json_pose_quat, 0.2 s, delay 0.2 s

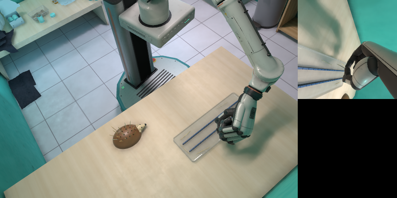R 661 -313 61, -57 -49 -66, 75 -64 -17, 0, tips 24 59 155, 27 73 156, 9 61 98, -14 59 87, -30 57 79. Base. Camera 821 -728 954, -44 34 -83, 73 68 -11
{"arm": {"position": [0.661, -0.313, 0.061], "rotation": [0.097, 0.813, 0.414, -0.399], "gripper": 0.000, "thumb": [0.024, 0.059, 0.155], "index": [0.027, 0.073, 0.156], "middle": [0.009, 0.061, 0.098], "ring": [-0.014, 0.059, 0.087], "little": [-0.030, 0.057, 0.079]}, "base": [0.000, 0.000, 0.000]}

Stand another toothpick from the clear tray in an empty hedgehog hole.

{"arm": {"position": [0.650, -0.377, 0.081], "rotation": [0.099, 0.808, 0.416, -0.404], "gripper": 0.001, "thumb": [0.025, 0.062, 0.153], "index": [0.027, 0.070, 0.155], "middle": [0.009, 0.062, 0.098], "ring": [-0.015, 0.058, 0.086], "little": [-0.030, 0.057, 0.078]}}
